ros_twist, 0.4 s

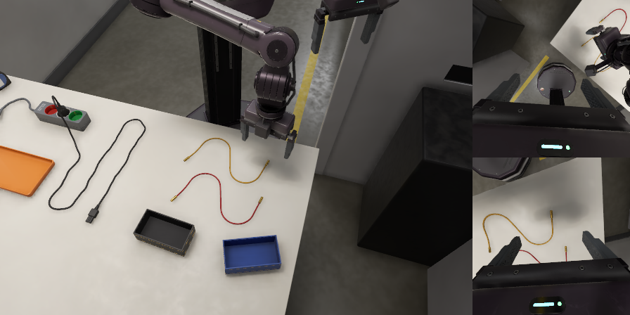R 579 -58 114, 0 0 -100, 71 70 0, 110. L 528 116 353, 0 0 -100, 0 -100 0, 110. Camera 1077 -289 823, -55 17 -82, 29 96 0

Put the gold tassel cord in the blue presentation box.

right_twist: {linear: {x: 0.001, y: 0.000, z: -0.102}, angular: {x: 0.00, y: 0.00, z: 0.00}}
right_gripper: {position: 0.073}
left_twist: {linear: {x: 0.000, y: 0.000, z: 0.000}, angular: {x: 0.00, y: 0.00, z: 0.00}}
left_gripper: {position: 0.110}
